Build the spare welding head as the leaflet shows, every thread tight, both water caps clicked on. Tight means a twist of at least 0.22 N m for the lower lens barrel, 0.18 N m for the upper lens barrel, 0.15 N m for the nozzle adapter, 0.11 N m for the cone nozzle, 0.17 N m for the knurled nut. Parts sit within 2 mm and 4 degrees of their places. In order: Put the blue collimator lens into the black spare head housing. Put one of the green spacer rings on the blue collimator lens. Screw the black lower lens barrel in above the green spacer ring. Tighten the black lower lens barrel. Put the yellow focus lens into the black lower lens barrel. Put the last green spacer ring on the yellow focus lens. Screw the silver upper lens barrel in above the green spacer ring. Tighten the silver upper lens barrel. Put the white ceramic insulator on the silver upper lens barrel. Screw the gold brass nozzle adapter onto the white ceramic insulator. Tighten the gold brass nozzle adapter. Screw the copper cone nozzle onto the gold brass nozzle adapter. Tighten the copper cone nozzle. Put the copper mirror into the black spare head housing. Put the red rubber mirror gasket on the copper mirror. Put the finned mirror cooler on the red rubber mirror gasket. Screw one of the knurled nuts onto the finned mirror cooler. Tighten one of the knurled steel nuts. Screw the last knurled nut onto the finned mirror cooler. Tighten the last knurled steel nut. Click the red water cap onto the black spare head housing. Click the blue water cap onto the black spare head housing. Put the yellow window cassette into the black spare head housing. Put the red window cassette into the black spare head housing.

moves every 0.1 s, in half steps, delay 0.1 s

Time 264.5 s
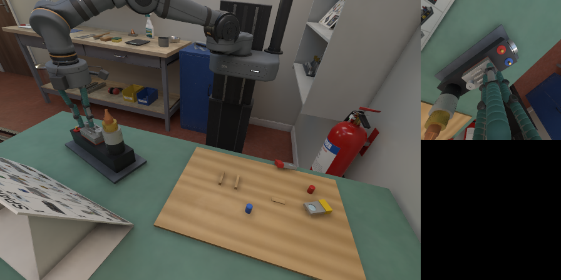C537 R401593395501600501415500553022e450500421

R498498498500604502500
R498498498500604500500
R498498498500604500500
R498498498500604502500
R498498500500604502500e511518498
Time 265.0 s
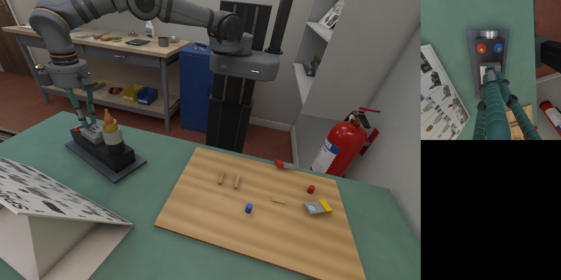C537 R401593395501600500497500600022e452504420

R498498500500602502500
R498498500500604502500
R498498500500604502500
R498498500500604502500
R498498500500604500500e502524498
